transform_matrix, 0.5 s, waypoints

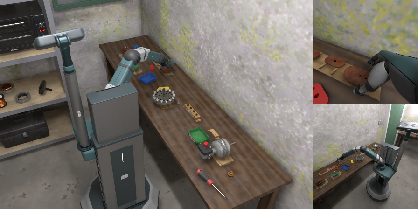R 495 -613 835, 50 -1 -87, -1 -100 0, 52, tips 15 1 124, 15 92 126, 6 44 74. Base. Camera -1232 310 2035, 70 -34 -63, -44 -90 0
matrix: 0.866 -0.011 0.500 0.495 -0.008 -1.000 -0.009 -0.613 0.500 0.003 -0.866 0.835; gripper: 0.052; thumb: 0.015 0.001 0.124; index: 0.015 0.092 0.126; middle: 0.006 0.044 0.074
base: 0.000 0.000 0.000

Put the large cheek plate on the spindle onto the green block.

matrix: 0.866 -0.012 0.500 0.496 -0.008 -1.000 -0.009 -0.613 0.500 0.004 -0.866 0.819; gripper: 0.039; thumb: 0.015 0.010 0.124; index: 0.015 0.085 0.126
